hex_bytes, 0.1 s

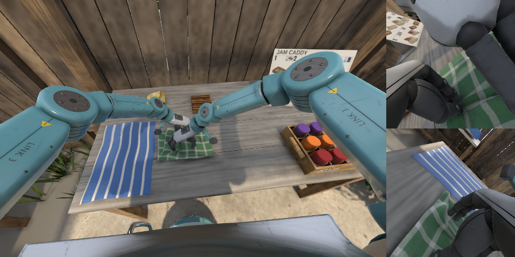R -44 554 314, -2 100 0, -99 -2 -11, 72, tips 15 3 125, 21 90 126, 4 91 125. L -45 577 406, 4 100 1, -97 4 -24, 0, tips 16 -36 124, 21 -50 125, 6 -48 125. Base. Camera 1394, 0 80 60, 100 0 0

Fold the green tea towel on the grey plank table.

80080682C8008008003DC800800800800800800800800800800800800800800800FFF800800800800800800800800800800800800
